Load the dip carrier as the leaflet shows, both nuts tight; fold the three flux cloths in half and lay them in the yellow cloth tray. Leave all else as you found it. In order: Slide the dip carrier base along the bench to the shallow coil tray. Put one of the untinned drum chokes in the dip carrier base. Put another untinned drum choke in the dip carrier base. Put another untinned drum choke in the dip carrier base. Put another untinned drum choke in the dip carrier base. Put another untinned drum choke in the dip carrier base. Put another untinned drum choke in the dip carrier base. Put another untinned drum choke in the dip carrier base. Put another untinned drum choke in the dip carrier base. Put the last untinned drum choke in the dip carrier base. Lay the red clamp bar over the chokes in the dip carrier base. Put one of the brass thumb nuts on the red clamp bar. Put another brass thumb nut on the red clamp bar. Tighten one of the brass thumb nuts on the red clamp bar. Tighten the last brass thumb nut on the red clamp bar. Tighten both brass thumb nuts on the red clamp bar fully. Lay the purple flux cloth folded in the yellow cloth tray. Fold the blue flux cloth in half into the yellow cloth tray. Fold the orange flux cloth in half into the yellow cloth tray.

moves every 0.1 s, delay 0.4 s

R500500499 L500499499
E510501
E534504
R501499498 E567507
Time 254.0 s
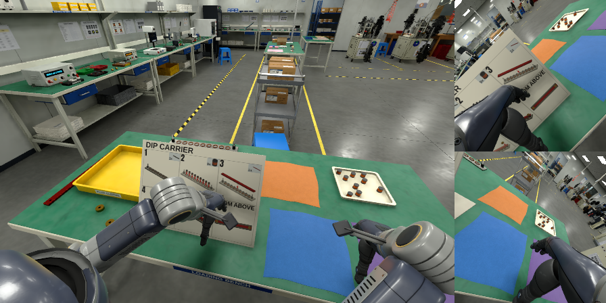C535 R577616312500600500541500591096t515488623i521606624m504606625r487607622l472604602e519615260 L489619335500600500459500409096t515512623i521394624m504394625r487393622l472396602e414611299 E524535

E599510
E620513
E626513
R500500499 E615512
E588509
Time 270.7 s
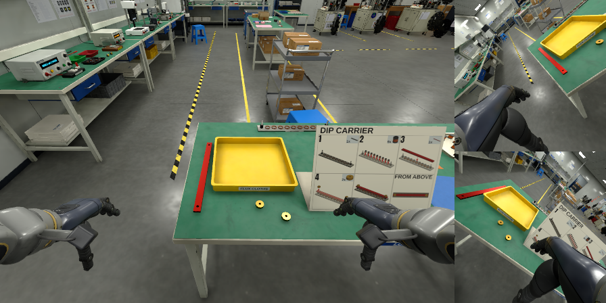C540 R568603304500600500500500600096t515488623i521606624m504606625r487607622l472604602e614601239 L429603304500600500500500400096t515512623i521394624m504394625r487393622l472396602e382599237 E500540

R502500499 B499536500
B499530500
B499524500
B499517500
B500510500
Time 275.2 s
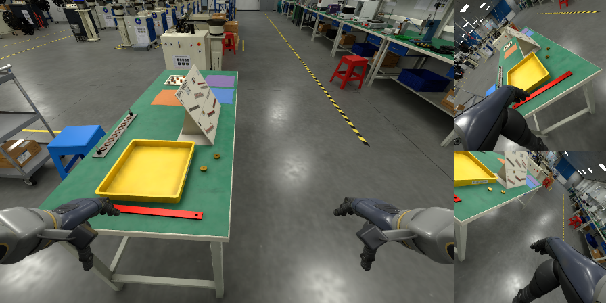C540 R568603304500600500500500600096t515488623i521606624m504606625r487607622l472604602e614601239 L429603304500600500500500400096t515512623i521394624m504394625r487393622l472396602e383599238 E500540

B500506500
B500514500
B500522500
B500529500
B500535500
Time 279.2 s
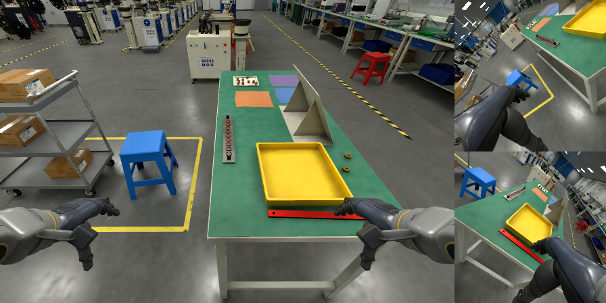C540 R567603304499600500500500600096t515488623i521606624m504606625r487607622l472604602e611601239 L428602304499600500500500400096t515512623i521394624m504394625r487393622l472396602e380599237 E500540

B500507487
B500513480
B501520474
B501526468
B501530462
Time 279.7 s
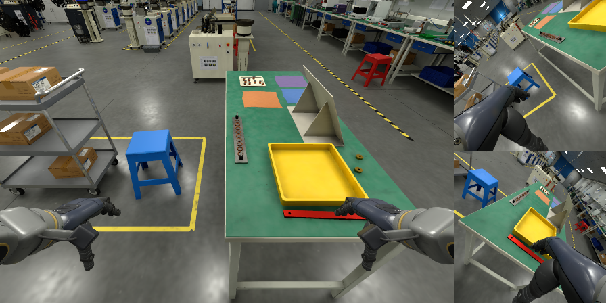C540 R568603304500600500500500600096t515488623i521606624m504606625r487607622l472604602e614601238 L430603304500600500500500400096t515512623i521394624m504394625r487393622l472396602e382599238 E500540

B501533456
B502537450
B502541444
B502545440
B503548436
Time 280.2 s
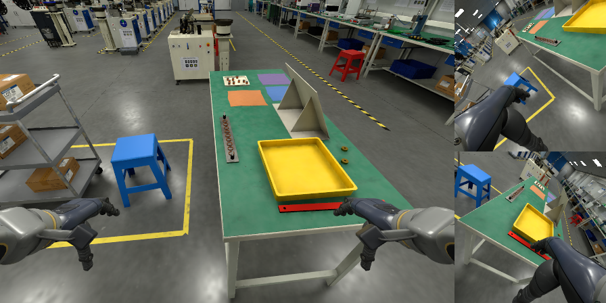C540 R568603304500600500500500600096t515488623i521606624m504606625r487607622l472604602e614601239 L429603304500600500500500400096t515512623i521394624m504394625r487393622l472396602e382599237 E500540

B503551432
B504554428
B504556424
B504558422
B504559420
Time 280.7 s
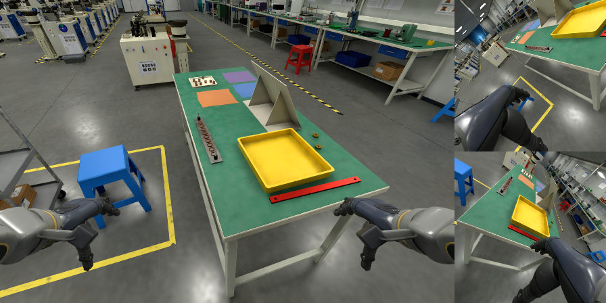C540 R567603304500600500500500600096t515488623i521606624m504606625r487607622l472604602e613601239 L429602304500600500500500400096t515512623i521394624m504394625r487393622l472396602e382599238 E500540

B505560419
B505561417
B505562417
B505562417
B505561418
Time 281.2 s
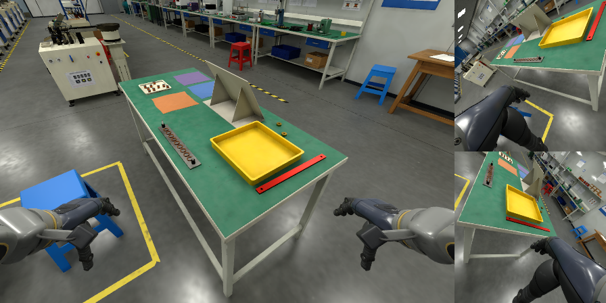C540 R567603304500600500500500600096t515488623i521606624m504606625r487607622l472604602e613601239 L429603304500600500500500400096t515512623i521394624m504394625r487393622l472396602e382599238 E500540

B504560419
B504559420
B504558422
B504556426
B504553429
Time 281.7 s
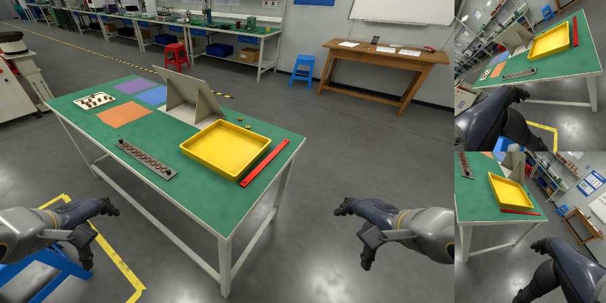C540 R568603304500600500500500600096t515488623i521606624m504606625r487607622l472604602e614601239 L429603304500600500500500400096t515512623i521394624m504394625r487393622l472396602e382599238 E500540

B503550432
B503547436
B502544442
B502540447
B501536451
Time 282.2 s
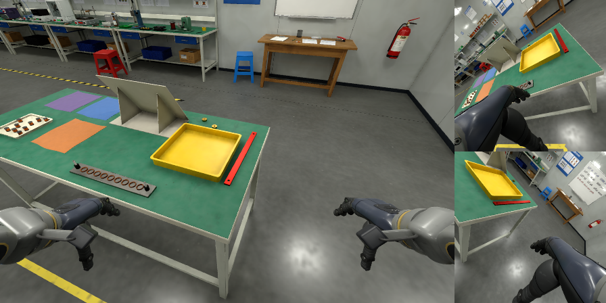C540 R568603304500600500500500600096t515488623i521606624m504606625r487607622l472604602e614601239 L429603304500600500500500400096t515512623i521394624m504394625r487393622l472396602e383599238 E500540

B501532457
B501528463
B501523469
B501518475
B500513482
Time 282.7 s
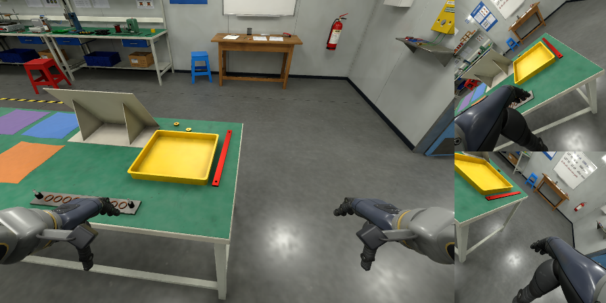C540 R568603304500600500500500600096t515488623i521606624m504606625r487607622l472604602e614601239 L429603304500600500500500400096t515512623i521394624m504394625r487393622l472396602e383599238 E500540

B500508489
B500504495
B502505499
B505512501
B508523501
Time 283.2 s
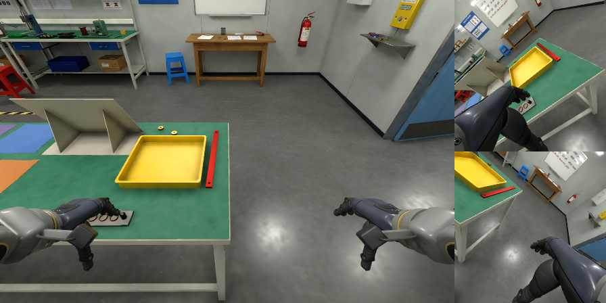C540 R568603304500600500500500600096t515488623i521606624m504606625r487607622l472604602e614601239 L429603304500600500500500400096t515512623i521394624m504394625r487393622l472396602e383599237 E500540

B511533500
B515542500
B518549500
B520554500
B521558500
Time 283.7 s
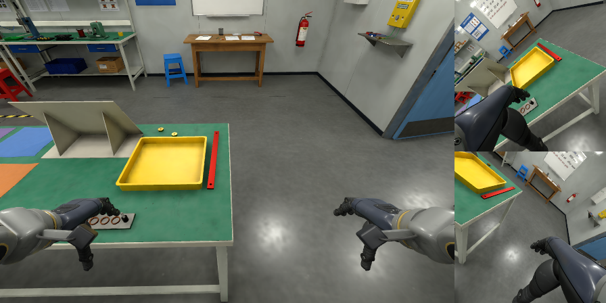C540 R567603304500600500500500600096t515488623i521606624m504606625r487607622l472604602e612601239 L429602304499600500500500400096t515512623i521394624m504394625r487393622l472396602e380599238 E500540

B522561500
B522562500
B522561501
B521559501
B520556500
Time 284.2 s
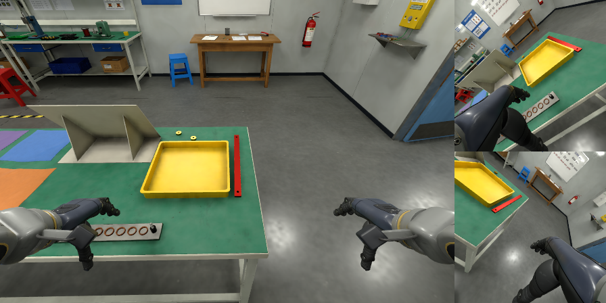C540 R567603304500600500500500600096t515488623i521606624m504606625r487607622l472604602e613601239 L429603304500600500500500400096t515512623i521394624m504394625r487393622l472396602e382599237 E500540

B518551500
B516544500
B513536500
B510527500
B506517500
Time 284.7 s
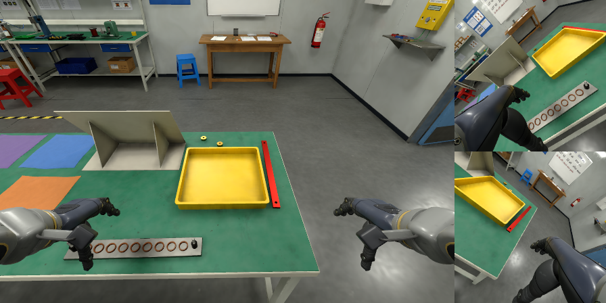C540 R568603304500600500500500600096t515488623i521606624m504606625r487607622l472604602e614601239 L429603304500600500500500400096t515512623i521394624m504394625r487393622l472396602e383599237 E500540

B503508500
hold
hold
hold
hold
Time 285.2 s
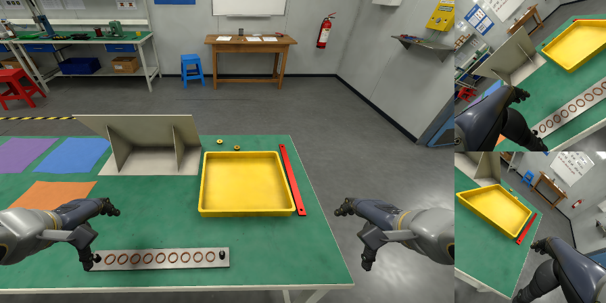C540 R568602304501600500500500600096t515488623i521606624m504606625r487607622l472604602e615601238 L430603304500600500500500400096t515512623i521394624m504394625r487393622l472396602e383599237 E500540

hold
hold
hold
hold
L503503500t500494501i500506501m500507500r500507500l500505503
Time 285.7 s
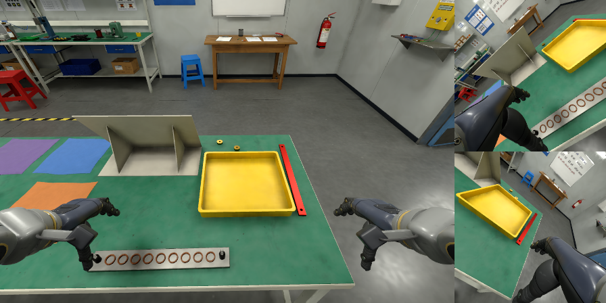C540 R567603304500600500500500600096t515488623i521606624m504606625r487607622l472604602e613601239 L429603304500600500500500400096t515512623i521394624m504394625r487393622l472396602e382599237 E500540

L506507500t500489501i500512501m500512500r500512500l500509505
L510511500t500488501i500513501m500512500r500512500l500509504
L513515501500499500500t500496501i500502500m500499500r500506500l501505502
L516520502t500488501i500505501m500502500r500506500l501504502
L519523502t500497500i500503500m500504500r500503500
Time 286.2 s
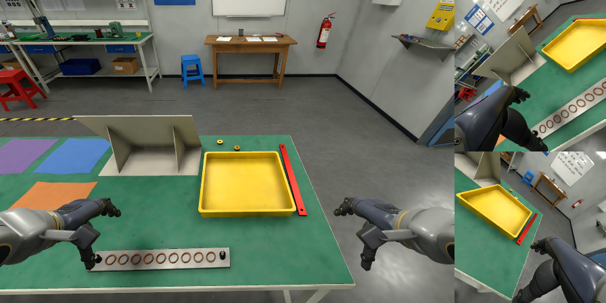C540 R568603304500600500500500600096t515488623i521606624m504606625r487607622l472604602e613601239 L430604304500600500500500400095t515509624i521398625m504398625r488397622l472398604e382600238 E500540

L520524502t500499499i500503500m500505500r500503500
L520524502500499500500t500501499i500501499m500505500e509511503
L520524502t500489500i500504500e508509503
L519523502501499500500t500499500i500501500m500502500e508509503
L517521502
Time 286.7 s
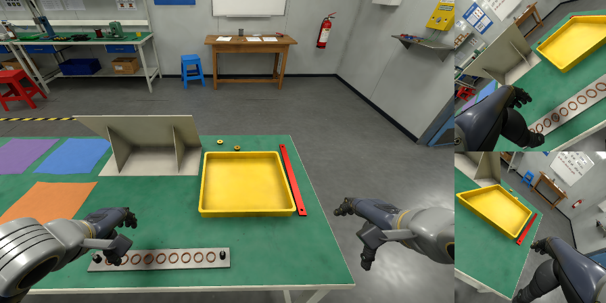C540 R568603304500600500500500600096t515488623i521606624m504606625r487607622l472604602e613601239 L438614305500600500501500400072t515495625i521410626m504407625r488409622l473407608e387606239 E500540

L514517502
L510512501
L507508500
L504504499
L501501499500499500500
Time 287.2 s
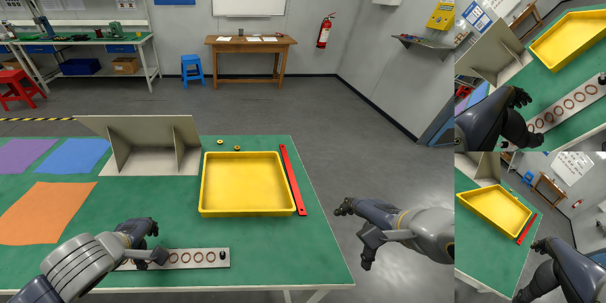C540 R567603304500600500500500600096t515488623i521606624m504606625r487607622l472604602e613601239 L449627307500600500502500400069t515495625i521411626m504410625r488410622l473408608e391611241 E500540

hold
hold
hold
hold
L499500499
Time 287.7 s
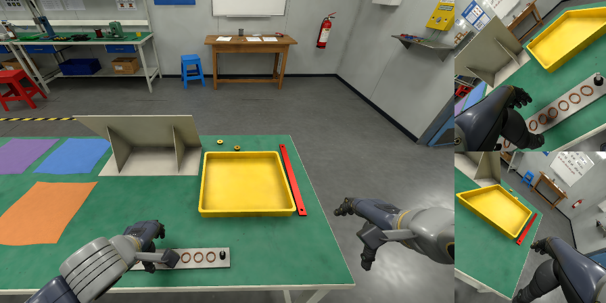C540 R568603304500600500500500600096t515488623i521606624m504606625r487607622l472604602e613601239 L452630307500600500503500400070t515496624i521411626m504410625r488410622l473408608e393613242 E500540

L498500500
hold
L499500499
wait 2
L501511500
L502523500
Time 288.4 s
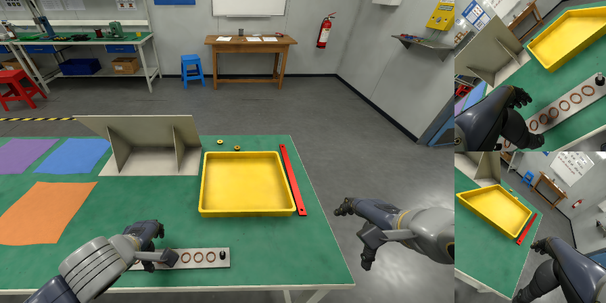C540 R568603304500600500500500600096t515488623i521606624m504606625r487607622l472604602e613601239 L451630308500600500503500400070t515496624i521411626m504410625r488410622l473408608e393613242 E500540

L501528500500500499500
L501526500
L501516499
hold
L500500499500500500500
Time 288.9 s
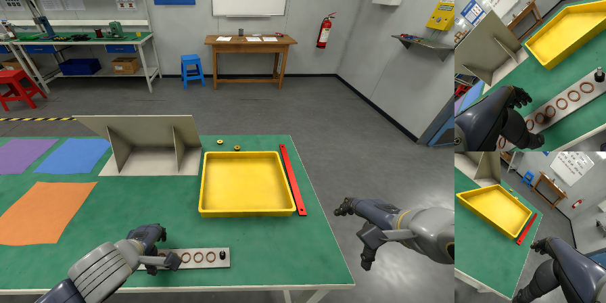C540 R567603304500600500500500600096t515488623i521606624m504606625r487607622l472604602e613601239 L452637308500600500503500400070t515496624i521411626m504410625r488410622l473408608e392612239 E500540

L500499499
hold
L500500499e497497503
L500502499e494494505
L499503499e493492505
L499502499e494493505
L500502499e497496503
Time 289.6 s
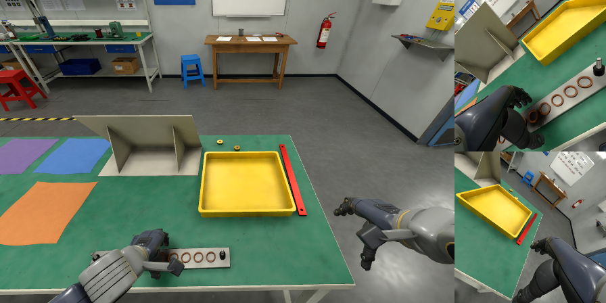C540 R567603304500600500500500600096t515488623i521606624m504606625r487607622l472604602e613601239 L452643308500600500503500400070t515496624i521411626m504410625r488410622l473408608e391611235 E500540

L500502499
L500502499
L500502499
L499502500
L499502500
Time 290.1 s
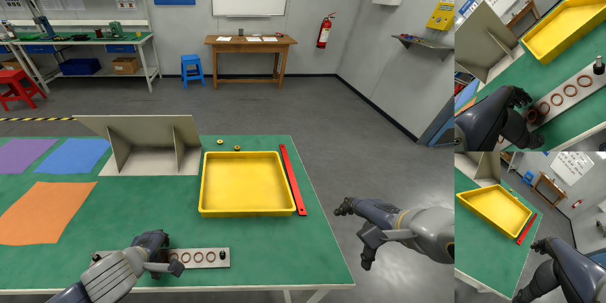C540 R568603304500600500500500600096t515488623i521606624m504606625r487607622l472604602e614601239 L452644308500600500503500400070t515496624i521411626m504410625r488410622l473408608e388608238 E500540

L500502499
L500502499
L500503499
L500503499
L500502499
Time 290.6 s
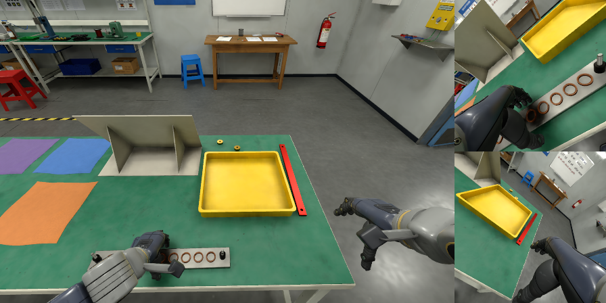C540 R568603304500600500500500600096t515488623i521606624m504606625r487607622l472604602e613601239 L452645308500600500503500400070t515496624i521411626m504410625r488410622l473408608e388607237 E500540

L500502499
L500502499
L499502499
L499503499
L500504499
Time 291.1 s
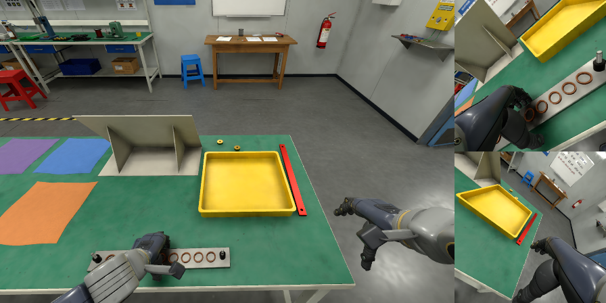C540 R568603304500600500500500600096t515488623i521606624m504606625r487607622l472604602e613601239 L452647308500600500503500400070t515496624i521411626m504410625r488410622l473408608e388607237 E500540

L500500499
hold
hold
hold
hold
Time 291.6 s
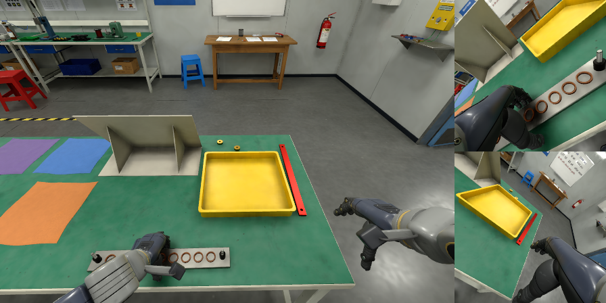C540 R567603304500600500500500600096t515488623i521606624m504606625r487607622l472604602e613601239 L452647308500600501503501400070t515496624i521411626m504411625r488410622l473408608e388607237 E500540

hold
Lt500495500i500503500m500505500r500505500l500507501
L499500499
Li500503500r500505500l500506500
L500499499t500496500i500504500m500505500r500501500l500505500
Lt500496500m499500500r500499500l500505500
Lt500496500i500498500m500499500r500499500l500506500
Lt500496500i500498500l500505500
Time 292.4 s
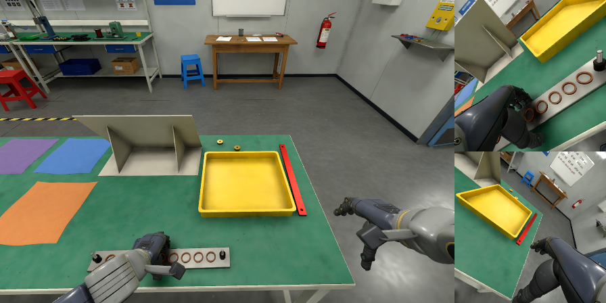C540 R567603304500600500500500600096t515488623i521606624m504606625r487607622l472604602e613601239 L452647308500600500503500400065t515493624i521412626m504412625r488413622l473414609e388607237 E500540

Lt500496500l500505500
Lt500496500i500499500l500505500
L500500499t500496500l500505500
Lt500497500l500505500
Lt500497500i500499500l500505500
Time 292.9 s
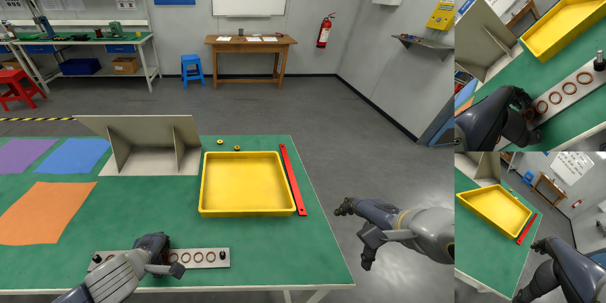C540 R568603304500600500500500600096t515488623i521606624m504606625r487607622l472604602e613601239 L452647308500600500503500400060t515487624i521412626m504412625r488413622l473422609e388607237 E500540

Lt500497500l500505500
Lt500497500i500499500l500505500
Lt500497500i500499500l500505500
Lt500498500i500501500l499493501
Lt501484497i500509500m500505500r500502500l500479500
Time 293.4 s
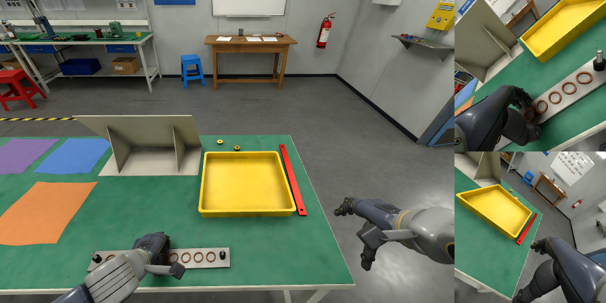C540 R568603304500600500500500600096t515488623i521606624m504606625r487607622l472604602e613601239 L452647308500600500503500400056t515482624i521411626m504412625r488412622l473430609e388607237 E500540

Lt502470491i499517499m500509499r500504500
Lt503464487i499519498m500512498r500506500
Li499518499r500506500
Lt503464487i500520498m500514498l500502500
hold
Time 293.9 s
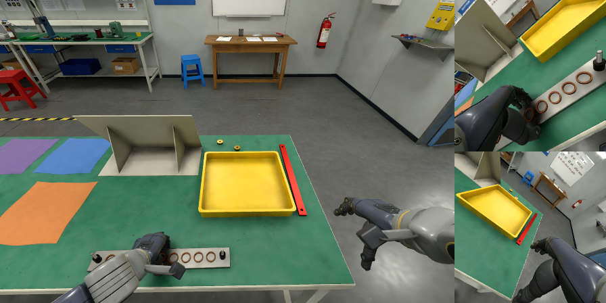C540 R568603304500600500500500600096t515488623i521606624m504606625r487607622l472604602e613601239 L452647308500600500503500400053t515480625i521412626m504412625r488412622l472425610e388607237 E500540

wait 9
L499498500
L499497500
L500495500
L500493500
L499491500
L500489500
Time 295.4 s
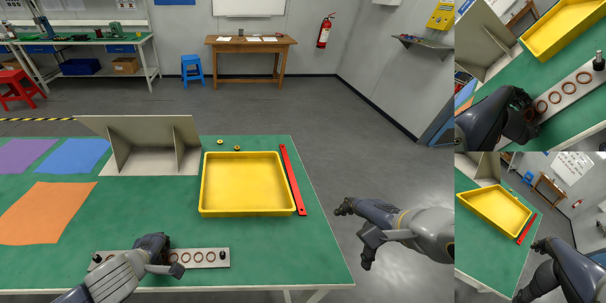C540 R567603304500600500500500600096t515488623i521606624m504606625r487607622l472604602e613601239 L452647308500600500503499400050t515479624i521414626m504413625r487413622l472416609e388607237 E500540

L500492499501500501500t503467487i499516498m500511499r500505500l500503500
L499494500t502482493i500513497m500511499r500505499l500509500
L500496499t497526511i501493502m500498502r500501500l500506500
L500498499t497523513i501499502m500502502r500505500l500504500
L500499499t497518510i500500502m500502502l500504500
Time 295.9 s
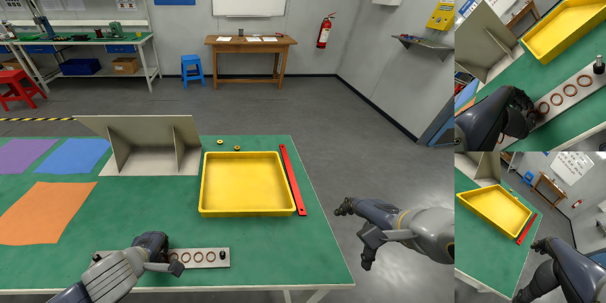C540 R568603304500600500500500600096t515488623i521606624m504606625r487607622l472604602e613601239 L452644308500600500503500400006t517449615i521431624m504425623r488418622l472416609e388608238 E500540

Lt499504502r500505500
Lt500496500i500506500m500506500r500505500l500505500
Lt500495500i500506500m500506500r500505500l500505500
Lt500497500i500506500m500506500r500505500l500505500
Lt500496500i500506500m500506500r500505500l500505500
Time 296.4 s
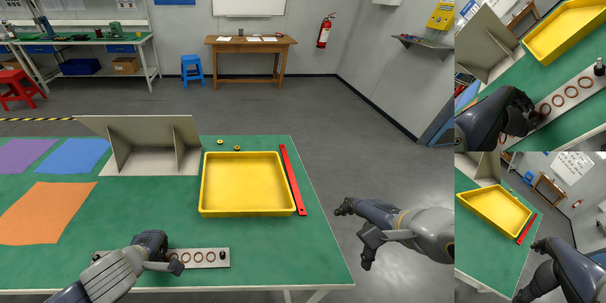C540 R567603304500600500500500600096t515488623i521606624m504606625r487607622l472604602e613601239 L452642308500600500503500400017t515464625i521433626m504431626r488425621l472426609e388608238 E500540

Lt500497500i500506500m500506500r500505500l500506500
Lt500509500i500497500m500499500r500505500l500502500
L500499500t500519500i500486500m500488500r500495500l500492500
L500499501501500500500t500526500i500478500m500484500r500489500l500484500
L500500501t500527500i500478500m500481500r500482500l500480500
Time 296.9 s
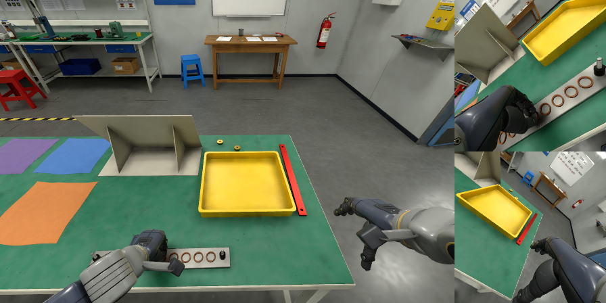C540 R568603304500600500500500600096t515488623i521606624m504606625r487607622l472604602e613601239 L452643308500600500503500400003t515459625i521442626m504440626r488433621l472433609e388608238 E500540

L500500501501500500500i500483500m500484500l501487500
Li500491499m500488499r500489500
L500499500r500494500l501497500
Ll500497499
Lm500499500
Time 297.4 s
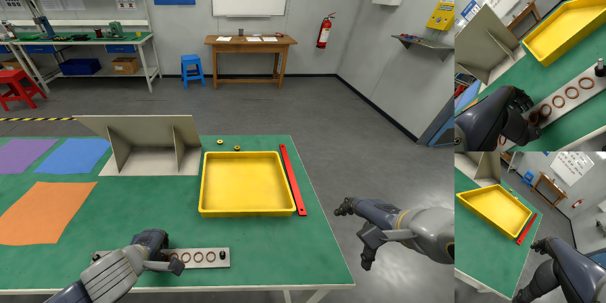C540 R567603304500600500500500600096t515488623i521606624m504606625r487607622l472604602e613601239 L452642309500600501503501400051t515487625i521420626m504422626r488421622l472417610e388608239 E500540

hold
hold
Ll499497499
hold
hold
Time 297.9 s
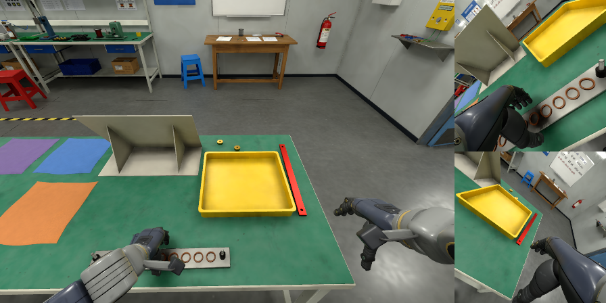C540 R568603304500600500500500600096t515488623i521606624m504606625r487607622l472604602e613601239 L452642309500600502503502400065t515494625i521414625m504413625r487413622l473414610e388608239 E500540

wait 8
L500500500
L500502500
L500503499501500500500
L500503499
L499504499
L499504499
L500503499
L500504499
